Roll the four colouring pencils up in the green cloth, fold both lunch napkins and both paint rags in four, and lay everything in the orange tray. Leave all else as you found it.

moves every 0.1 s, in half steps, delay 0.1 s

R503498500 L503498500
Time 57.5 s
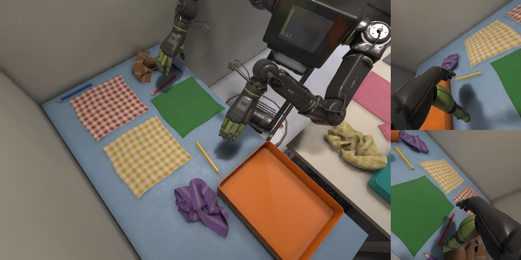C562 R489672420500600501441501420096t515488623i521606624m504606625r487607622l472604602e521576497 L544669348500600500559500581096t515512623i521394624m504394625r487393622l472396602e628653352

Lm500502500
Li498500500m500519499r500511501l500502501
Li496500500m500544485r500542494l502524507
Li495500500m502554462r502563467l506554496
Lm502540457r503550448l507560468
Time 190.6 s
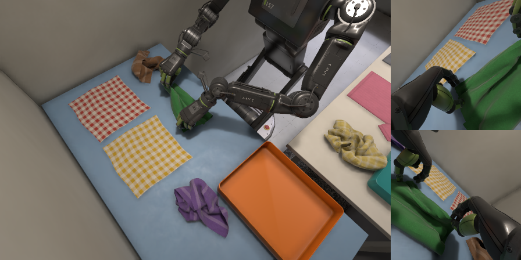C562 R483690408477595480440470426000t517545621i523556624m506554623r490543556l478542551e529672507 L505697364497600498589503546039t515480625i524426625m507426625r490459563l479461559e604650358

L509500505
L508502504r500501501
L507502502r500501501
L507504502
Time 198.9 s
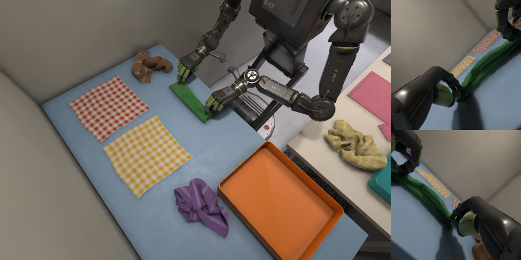C562 R499699422457582463450444434000t517545621i523556624m506554623r490543556l478542551e560676526 L529698380456582463574556538000t516456621i523444624m506446623r490458556l478458551e634666367

hold
hold
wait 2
R498498501
R497498500
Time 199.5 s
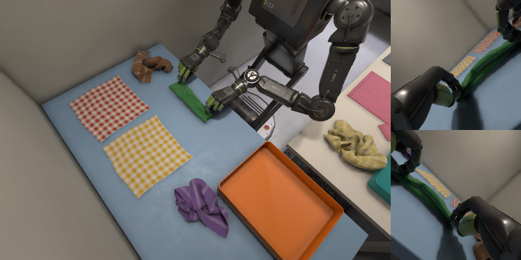C562 R500699422457582463450444434000t517545621i523556624m506554623r490543556l478542551e561676526 L529698381456582463573556538000t516456621i523444624m506446623r490458556l478458551e634667367

hold
hold
hold
R505500503 L505502503
R508502506 L508502506
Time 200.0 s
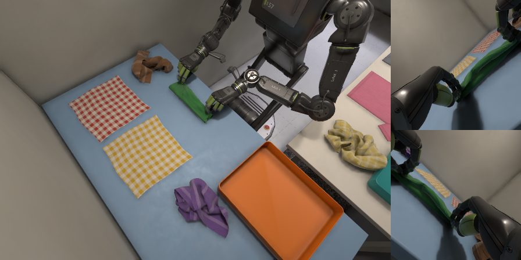C562 R499699422457582463450444434000t517545621i523556624m506554623r490543556l478542551e560676526 L529698381456582463573556538000t516456621i523444624m506446623r490458556l478458551e634667367

R508498506t500502499i499498499m501500500r500499502l500499501 L507500505t500497499i500503499m499500500r500500502l500501501
R505494503t499492502i500504501m501506502r500499504l501498505 L504496502t499507502i501496500m500494501r500501504l500501503
R503494503t498486503i501507501m500510502r500497507 L504494502t499513503i501492501m500490502r500501506l501502507
R503494503t498485503i501508501m500509502r500498507l501499506 L505494503t499514503r500501504
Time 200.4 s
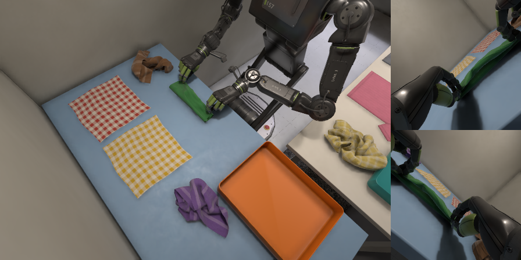C562 R500699423457582463450444434002t516541622i523558625m506557624r490542559l479540554e562675527 L530698382456582463573556538002t516459622i523442624m506442624r490458559l478460553e635667367

R505496506t499491502i500505501l500499504 L508496504i500495501e502496496
R509498511i500502500m500502500 L514498504r500500502l500500502e505496496
R510498518r500500502l500500501 L519498505t500501500r500500502e512498498
R509498524 L525498505r500500502
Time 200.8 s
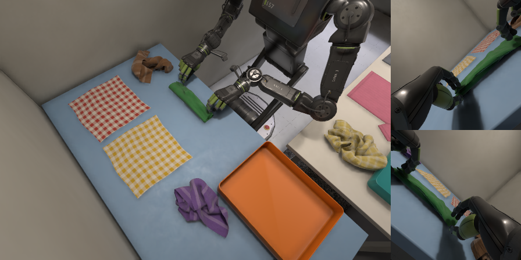C562 R502699425457582463450444434021t515529625i524564625m506564625r490540565l478539559e563674529 L533698383456582463573556538020t515471624i524436625m506436625r490459563l479461559e636666367

R506498529 L531496500r500500502
R499494534 L533494496
R495488535 L534490491r500501501
R491482533 L531482485r500501501
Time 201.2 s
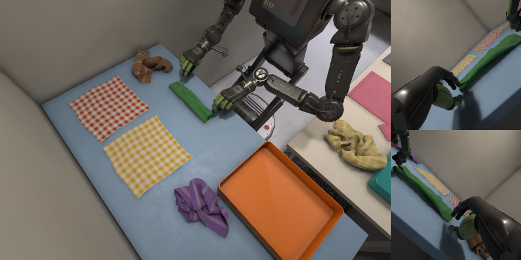C562 R502698431457582463450444434021t515529625i524565625m506564625r490540566l479539559e565672534 L539697382456582463573556538020t515471624i524436625m506436625r490459565l479461559e641665366

R487476526 L524476483
R487474519 L517474483
R492484509e483490514 L508484488
Re492496506 L502494496
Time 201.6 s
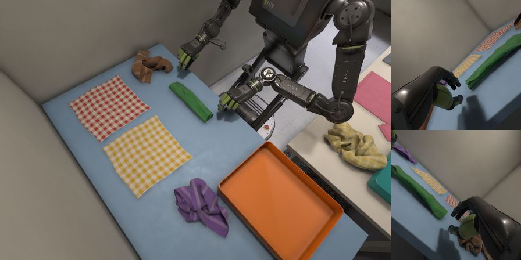C562 R500693437457582463450444434021t515529625i524565625m506564625r490540566l479539559e562668541 L544692379456582463573556538020t515471624i524436625m506436625r490460566l479461559e647662362

hold
R500498500
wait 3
L499500498
hold
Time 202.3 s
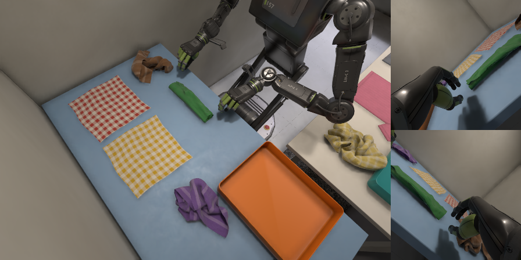C562 R499693437457582463450444434021t515529625i524565625m506564625r490540566l479539559e560667541 L544692379456582463573556538020t515471624i524436625m506436625r490460566l479461559e647662362

hold
hold
L493496501503498495500t500510500i500490500m500490500
L484492503510498490500e471500493
L474488506514498483500e456498490
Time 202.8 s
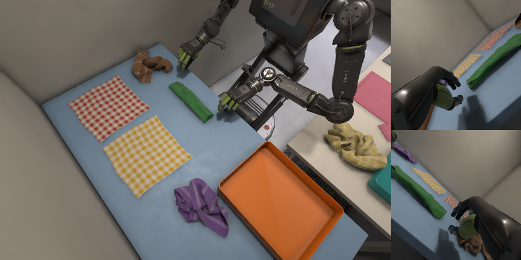C562 R500693437457582463450444434021t515529625i524565625m506564625r490540566l479539559e560667541 L543692379458583464574555539024t515473624i524433625m506433625r490460566l479461559e646662362

L466486509519498479500
L464484509522498477500
L464484509521498475500
L464484509521498475500
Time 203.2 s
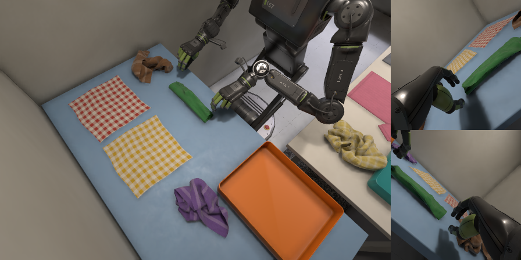C562 R499693437457582463450444434021t515529625i524565625m506564625r490540566l479539559e560667541 L537690381471593475580537546039t515480624i524426625m506426625r490460566l479461559e634662361

L466484509522498477500
L466484509522498477500
L465486508522498477500
L465490511521496478500e435484506
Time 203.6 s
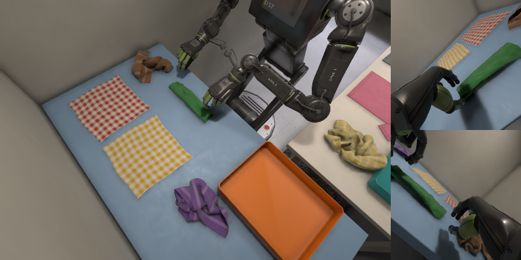C562 R499693437457582463450444434021t515529625i524565625m506564625r490540566l479539559e560667541 L530687383490599491584514552040t515480624i524426625m506426625r490460566l479461559e620660361

L465496511518496478500
L463504512515496477500
L461508516515496477500
L461510516515496477500
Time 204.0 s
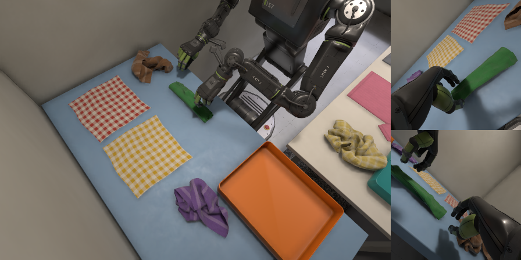C562 R499693437457582463450444434021t515529625i524565625m506564625r490540566l479539559e560667541 L522687386508600505583491555040t515480624i524426625m506426625r490460566l479461559e606657364

L463510515516496479500
L472510513515496480500
L482508510511498486500
L491510505506498492500
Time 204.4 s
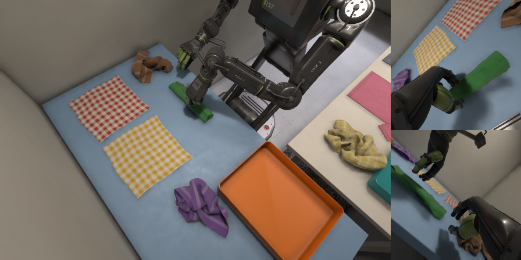C562 R499693437457582463450444434021t515529625i524565625m506564625r490540566l479539559e560667541 L514689390524595517578470555040t515480624i524426625m506426625r490460566l479461559e593653371

L494510502
L498512501
L501512502
L504514502
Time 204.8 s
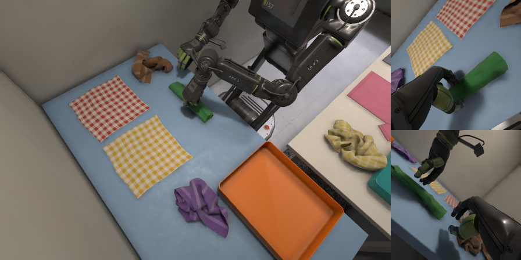C562 R499693437457582463450444434021t515529625i524565625m506564625r490540566l479539559e560667541 L513692391528594520576466555040t515480624i524426625m506426625r490460566l479461559e591653373

L504512502
L503510500
L503506500
L503502500
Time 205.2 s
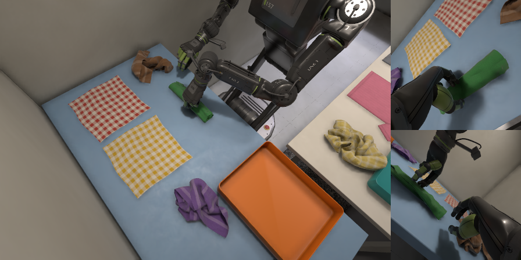C562 R499693437457582463450444434021t515529625i524565625m506564625r490540566l479539559e560667541 L513695392528594520576466555040t515480624i524426625m506426625r490460566l479461559e591654373

hold
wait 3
L504496499
hold
hold
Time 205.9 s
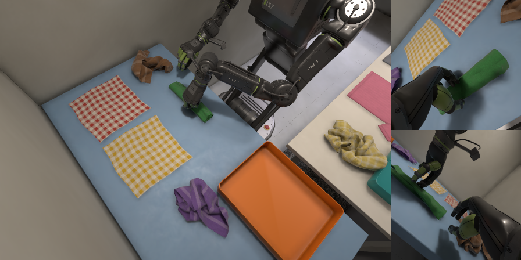C562 R499693437457582463450444434021t515529625i524565625m506564625r490540566l479539559e560667541 L513695392528594520577466555040t515480624i524426625m506426625r490460566l479461559e592654373

hold
L508500504
L511500507
L512500508
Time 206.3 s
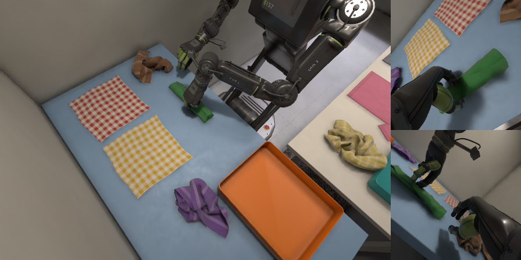C562 R499693437457582463450444434021t515529625i524565625m506564625r490540566l479539559e560667541 L514695392528594520576466555040t515480624i524426625m506426625r490460566l479461559e592655373

L511498507
L512498508
L514498507
L514498507
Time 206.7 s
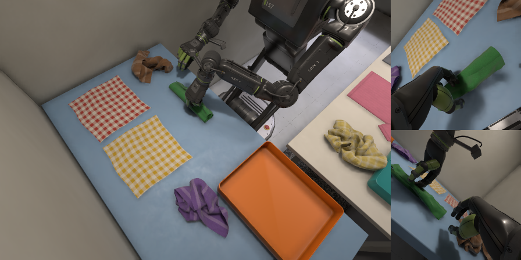C562 R499693437457582463450444434021t515529625i524565625m506564625r490540566l479539559e560667541 L516696394527594520577466555040t515480624i524426625m506426625r490460566l479461559e593656374

L511498507
L507498505
L504498502
hold
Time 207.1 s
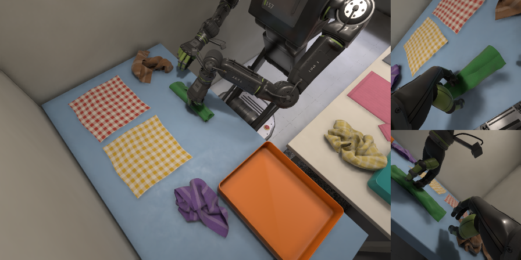C562 R499693437457582463450444434021t515529625i524565625m506564625r490540566l479539559e560667541 L517696395527594520576466555040t515480624i524426625m506426625r490460566l479461559e594657374

hold
L508498504498500501500
L515500509497500505500
L517502512497500505500
L516502513497500505500
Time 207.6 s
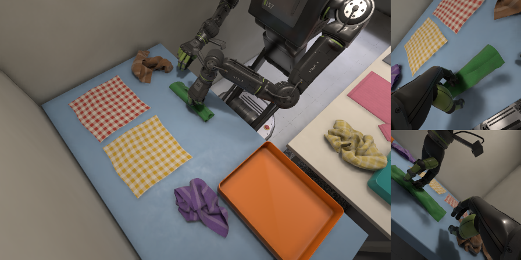C562 R499693437457582463450444434021t515529625i524565625m506564625r490540566l479539559e560667541 L518696396526595519577468555040t515480624i524426625m506426625r490460566l479461559e596658373

L516502513495500507500
L516504510494500508500
L516506510494500508500
L516506510494500508500e516506495
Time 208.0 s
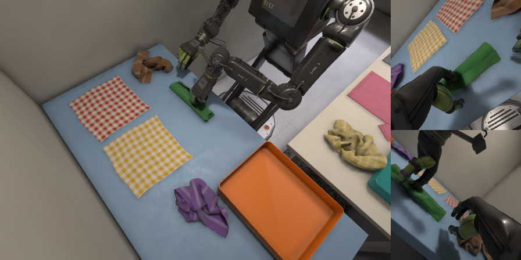C562 R499693437457582463450444434021t515529625i524565625m506564625r490540566l479539559e560667541 L521697399521597515578474556040t515480624i524426625m506426625r490460566l479461559e599660374

L514508511496500508500
L513508510496500508500
L516508510495500507500
L516506510495500507500
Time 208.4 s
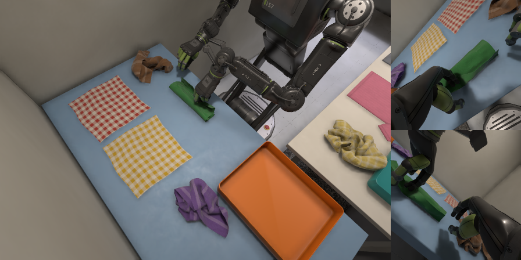C562 R499693437457582463450444434021t515529625i524565625m506564625r490540566l479539559e560667541 L524699401515598511580481557040t515480624i524426625m506426625r490460566l479461559e603662373

L514506511495500507500
L514506511497500505500
L516504510498500504500
L516502510
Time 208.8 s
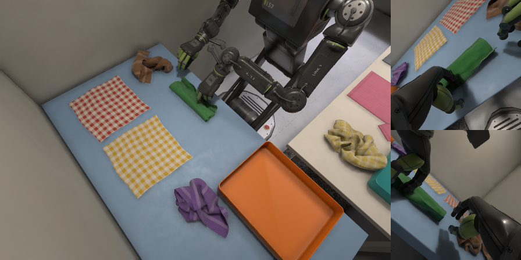C562 R499693437457582463450444434021t515529625i524565625m506564625r490540566l479539559e560667541 L527701403511599508581487558040t515480624i524426625m506426625r490460566l479461559e606664374

L514500511498500501500
L514498511
L514498511
L516500510
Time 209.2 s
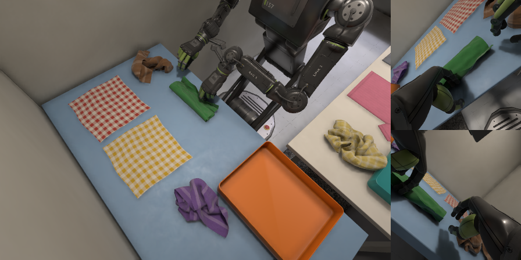C562 R499693437457582463450444434021t515529625i524565625m506564625r490540566l479539559e560667541 L530701406509599507581489558040t515480624i524426625m506426625r490460566l479461559e608666374

L511500507
hold
hold
hold
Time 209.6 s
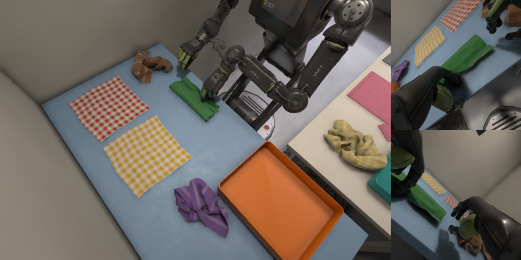C562 R499693437457582463450444434021t515529625i524565625m506564625r490540566l479539559e560667541 L532701407509599507581488558040t515480624i524426625m506426625r490460566l479461559e609666375

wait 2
L499500498
hold
L502498499
hold
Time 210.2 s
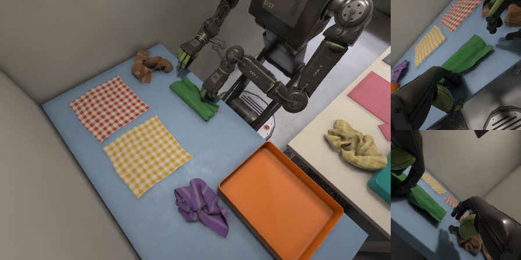C562 R499693437457582463450444434021t515529625i524565625m506564625r490540566l479539559e560667541 L531701407509599507581488558040t515480624i524426625m506426625r490460566l479461559e609666375

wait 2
L505498503t500505500i500495500m500495500
L509496505
L513494510
L514492511t500505500i500496500m500496500
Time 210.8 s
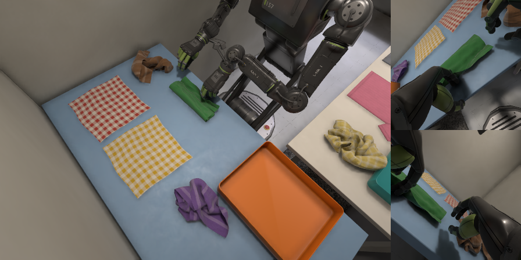C562 R499693437457582463450444434021t515529625i524565625m506564625r490540566l479539559e560667541 L532701408509599507581488558047t515484624i524422625m506422625r490460566l479461559e609667375

L513484510498498501500t500515500i500485500m500485500
L510476510498498504500
L506472508498498504500i500491500
L501468502497496505500e487492497
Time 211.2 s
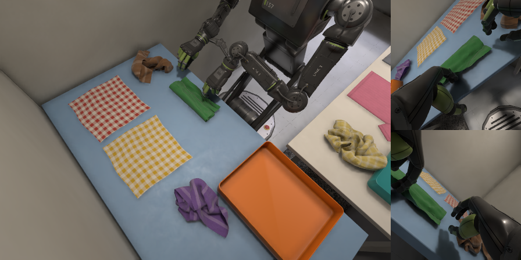C562 R499693437457582463450444434021t515529625i524565625m506564625r490540566l479539559e560667541 L535698410508600506580490559072t515496625i524409626m506409625r490460566l479461559e610667376

L495468497497496505500
L486472493495498504500
L476480489497498503500
L468486483498496501500
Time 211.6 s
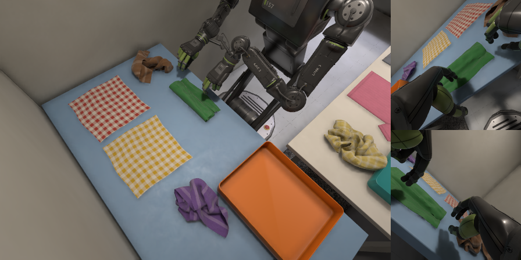C562 R499693437457582463450444434021t515529625i524565625m506564625r490540566l479539559e560667541 L533692410504600503579495561078t515500624i524407626m506406625r490460566l479461559e607665376

L465490479
L464492478500498503500
L464492478500496503500
L464492481
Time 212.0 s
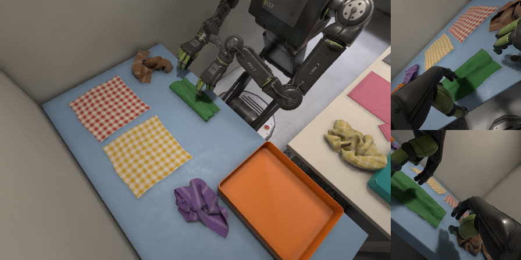C562 R499693437457582463450444434021t515529625i524565625m506564625r490540566l479539559e560667541 L525690406503600503578496562078t515500624i524407626m506406625r490460566l479461559e602663376

L464492481500498500500
L465492479498496501500
L468496480
L472502482e485486497
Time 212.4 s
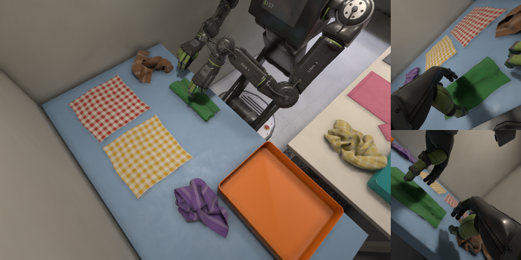C562 R499693437457582463450444434021t515529625i524565625m506564625r490540566l479539559e560667541 L517688402503600502576496565078t515500624i524407626m506406625r490460566l479461559e597661377

L477510485e489490496
L481516487
L487516490
L492512494
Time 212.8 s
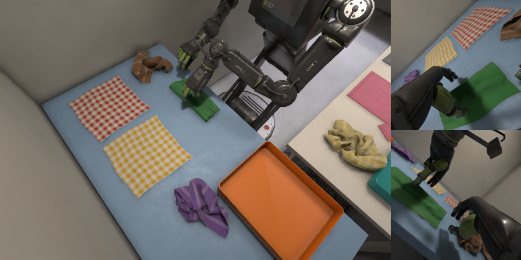C562 R499693437457582463450444434021t515529625i524565625m506564625r490540566l479539559e560667541 L511691398503600502576496565078t515500624i524407626m506406625r490460566l479461559e594659376

hold
L502500499
hold
hold
L503502500
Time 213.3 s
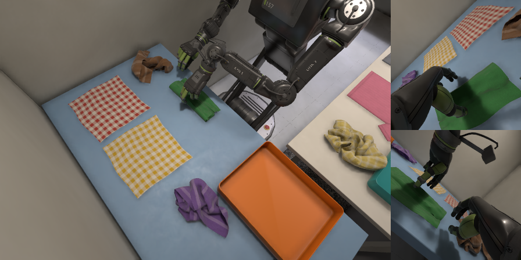C562 R499693437457582463450444434021t515529625i524565625m506564625r490540566l479539559e560667541 L509693397503600502576497565078t515500624i524407626m506406625r490460566l479461559e594659377

L503508500
L502514499
L502518499
L502518499
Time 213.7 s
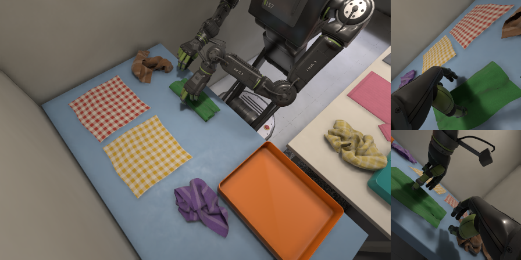C562 R499693437457582463450444434021t515529625i524565625m506564625r490540566l479539559e560667541 L509695397503600502576497565078t515500624i524407626m506406625r490460566l479461559e595659377

L502518499
L502520499
L502520499
L501514502
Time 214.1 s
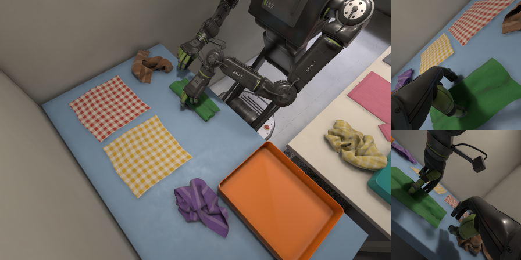C562 R499693437457582463450444434021t515529625i524565625m506564625r490540566l479539559e560667541 L509700397503600502576497565078t515500624i524407626m506406625r490460566l479461559e596660378

L503508500
L502504499
hold
hold
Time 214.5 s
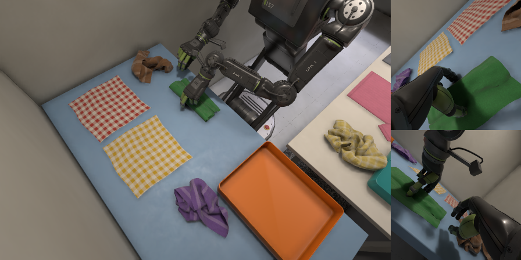C562 R499693437457582463450444434021t515529625i524565625m506564625r490540566l479539559e560667541 L509702397503600502576497565078t515500624i524407626m506406625r490460566l479461559e596661379

hold
Lt500497500m500501500
Lt500492501i500502500m500503500r500500498l500500499
Lt500498500i500499500m500501500r500499500l500500501
Lt500495500i500503500m500503500r500500499l501500500
Lt500499500i500504500m500504500r500500501l500500501
Lt500499500m500504500
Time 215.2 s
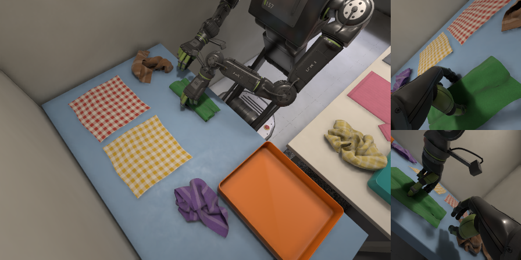C562 R499693437457582463450444434021t515529625i524565625m506564625r490540566l479539559e560667541 L509702397503600502576497565072t515495625i524407626m506409625r490459566l479461559e596661379

Li500499500m500501500
Lt500495500i500501500m500502500r500500499l501500499
Lt500497500i500504500m500504500r499500500l501500500
Li500504500r500500501
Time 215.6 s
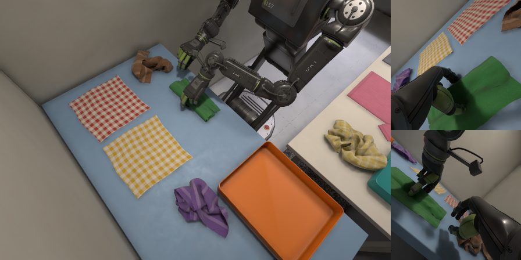C562 R499693437457582463450444434021t515529625i524565625m506564625r490540566l479539559e560667541 L509702397503600502576497565065t515492625i524411626m506413625r490460566l479461559e596661379

Li500504500r500500501
Lt500497500i500500499m500501500r500500499
Li500503500m500503500r500500499
Li500501500m500502500
Lt500493499i500504500m500505499r500500498l500500498
Lt500499500i500501500m500501500r500500501l500500499
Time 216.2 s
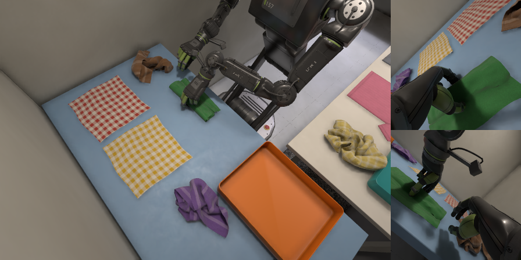C562 R499693437457582463450444434021t515529625i524565625m506564625r490540566l479539559e560667541 L509702397503600502576497565056t515488625i524416625m506418625r490460566l479461560e596661379

Lt500494500i500504500m500503500r500500499l500500499
Lt500499500i500501500m500501500r500500501l500500501
Lt500494500i500503500m500503500r500500499l501500500
Lt501491499i500505500m500505500r500500497l500500497
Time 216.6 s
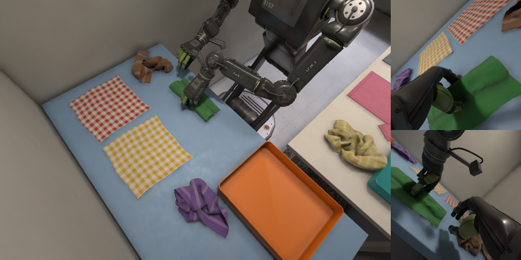C562 R499693437457582463450444434021t515529625i524565625m506564625r490540566l479539559e560667541 L509702397503600502576497565048t515483624i524419625m506421625r490460565l479461559e596661379

Lt501490498i500506499m500506499l501500497
Lt501491498i500506499m500506499r500500497
Lt500491499i499506500m500506499r500500497l501499498
Lt500492499i499505500m500505499l500500498
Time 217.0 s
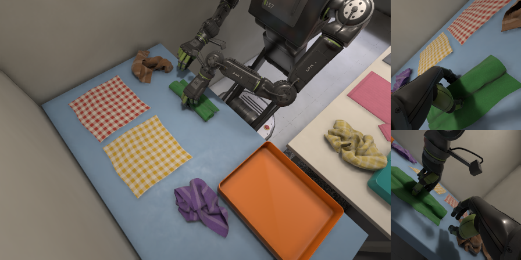C562 R499693437457582463450444434021t515529625i524565625m506564625r490540566l479539559e560667541 L509702397503600502576497565038t516477623i524423625m506425625r490460562l479461556e596661379

Lt500492499i500505500m500505499r500500497l500500498
Li500505499m500505499r500499497l500500498
Lt501492498i500505499l500499498
Lm500505499l500499498
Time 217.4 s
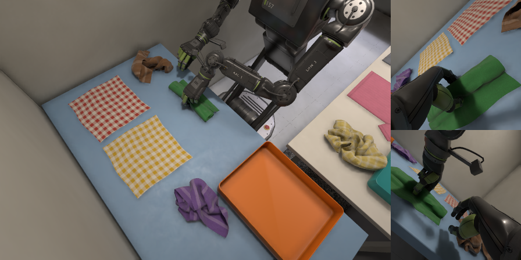C562 R499693437457582463450444434021t515529625i524565625m506564625r490540566l479539559e560667541 L509701397502600502576497565033t515475623i524427625m506428624r490460559l479460553e596661378

Lt500496500i500503500m500503500r500499499
Lt500498500i500502500m500502500r499498500l500499500
Lt500497500r499499501l500500501
Lt500496500i500503500m500502500l500500502
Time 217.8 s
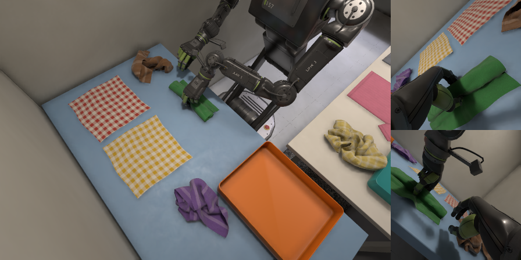C562 R499693437457582463450444434021t515529625i524565625m506564625r490540566l479539559e560667541 L509702397502600502576497565027t515472623i523429625m506431624r490458557l478459552e596661379

Lt500495499m500503500
Lt501494499i500504500m500504500l501500500
Lt500495499r500499499
Lt500497500
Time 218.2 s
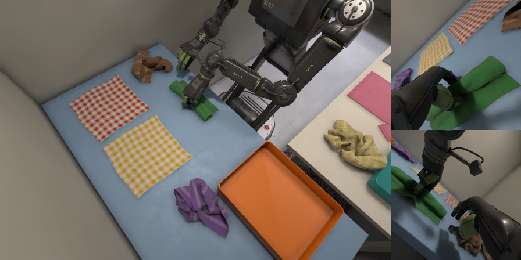C562 R499693437457582463450444434021t515529625i524565625m506564625r490540566l479539559e560667541 L509702397502600502576497565023t515470623i524431625m506432624r490458559l478459553e596661379

Lt500497500i500503500m500502500
Lt500495499m500503500
Lt501493498i499504499m500504499
Lt500496499i500503499m500503499
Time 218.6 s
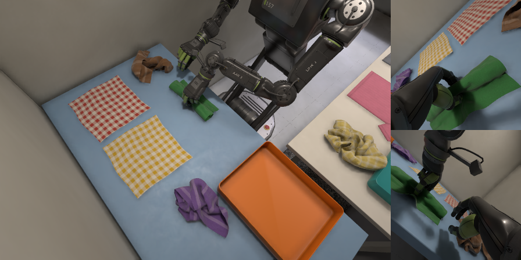C562 R499693437457582463450444434021t515529625i524565625m506564625r490540566l479539559e560667541 L509702397502600502576497565019t515468623i524433625m506435624r490457558l479459553e596661379

Lr500501501
Li500502500m500502500l500500501
hold
Lr500500501
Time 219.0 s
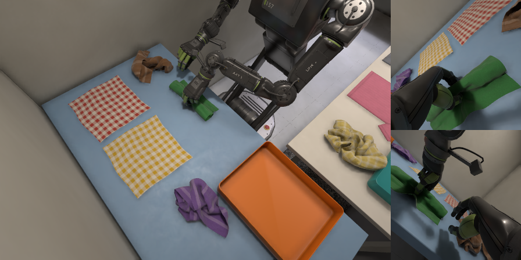C562 R499693437457582463450444434021t515529625i524565625m506564625r490540566l479539559e560667541 L509702397502600502576497565018t515468623i524434625m506435624r490458559l479459553e596661378

hold
hold
hold
hold
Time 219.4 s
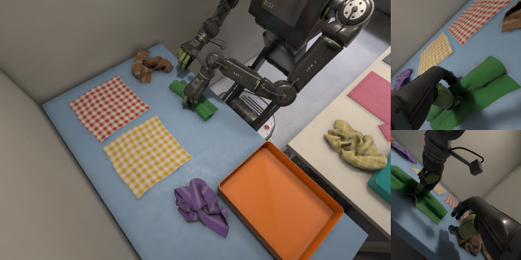C562 R499693437457582463450444434021t515529625i524565625m506564625r490540566l479539559e560667541 L509702397502600502576497565018t515468623i524434625m506435625r490458559l478459554e596661378

hold
hold
hold
hold
